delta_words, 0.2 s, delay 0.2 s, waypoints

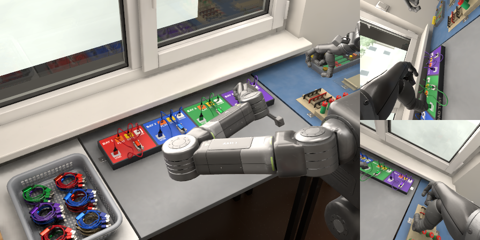R 477 959 1328, -23 96 -14, -51 0 86, 34, tips 15 14 109, 15 81 111, 7 43 75, -10 40 66, -21 39 59. L 206 1024 1223, -36 83 42, -39 27 -88, 33, tips 15 -14 110, 15 -81 111, 7 -44 75, -10 -40 66, -22 -39 60. Base. Camera 1160, 0 67 75, 100 0 0

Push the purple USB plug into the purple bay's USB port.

R down 1 tipaway 0 open 1t500499500i500500500m500501499r500500499l500500500 L left 23 up 15 near 28 tipnear 4 ccw 12 tipright 12i500500500m500500500r500500500l500500500 B500500501
